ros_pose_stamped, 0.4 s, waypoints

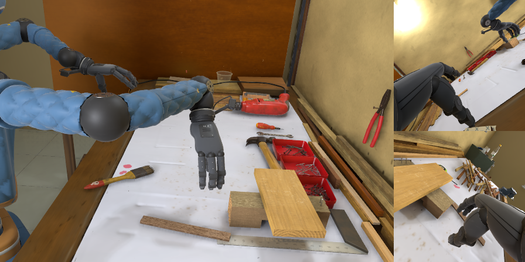R 483 -605 98, 4 -3 -100, -55 -83 1, 62, tips 17 10 124, 27 87 125, 6 90 124, -16 88 121. L 548 -58 153, 35 -42 -84, -54 64 -55, 96, tips 17 13 122, 29 -106 123, 6 -107 124, -18 -107 121. Camera -58 -1086 553, 64 64 -42, 73 -68 6
right_pose: {position: {x: 0.4834, y: -0.6054, z: 0.0979}, orientation: {x: 0.957, y: -0.289, z: 0.022, w: 0.010}}
right_gripper: {position: 0.0622}
right_thumb: {thumb_x: 0.0169, thumb_y: 0.0097, thumb_z: 0.1241}
right_index: {index_x: 0.0272, index_y: 0.0870, index_z: 0.1249}
right_middle: {middle_x: 0.0056, middle_y: 0.0898, middle_z: 0.1243}
right_ring: {ring_x: -0.0163, ring_y: 0.0881, ring_z: 0.1213}
left_pose: {position: {x: 0.5483, y: -0.0578, z: 0.1531}, orientation: {x: -0.330, y: 0.900, z: -0.267, w: 0.097}}
left_gripper: {position: 0.0960}
left_thumb: {thumb_x: 0.0165, thumb_y: 0.0130, thumb_z: 0.1218}
left_index: {index_x: 0.0290, index_y: -0.1057, index_z: 0.1235}
left_middle: {middle_x: 0.0056, middle_y: -0.1067, middle_z: 0.1244}
left_ring: {ring_x: -0.0180, ring_y: -0.1069, ring_z: 0.1213}

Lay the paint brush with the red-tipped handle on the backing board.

right_pose: {position: {x: 0.4414, y: -0.4442, z: 0.0970}, orientation: {x: 0.991, y: -0.133, z: 0.005, w: 0.002}}
right_gripper: {position: 0.0640}
right_thumb: {thumb_x: 0.0169, thumb_y: 0.0067, thumb_z: 0.1231}
right_index: {index_x: 0.0274, index_y: 0.0875, index_z: 0.1249}
right_middle: {middle_x: 0.0056, middle_y: 0.0868, middle_z: 0.1243}
right_ring: {ring_x: -0.0163, ring_y: 0.0868, ring_z: 0.1213}
left_pose: {position: {x: 0.5488, y: -0.0580, z: 0.1526}, orientation: {x: -0.330, y: 0.900, z: -0.267, w: 0.096}}
left_thumb: {thumb_x: 0.0167, thumb_y: 0.0131, thumb_z: 0.1214}
left_index: {index_x: 0.0285, index_y: -0.1057, index_z: 0.1235}
left_middle: {middle_x: 0.0056, middle_y: -0.1069, middle_z: 0.1244}
left_ring: {ring_x: -0.0175, ring_y: -0.1067, ring_z: 0.1206}
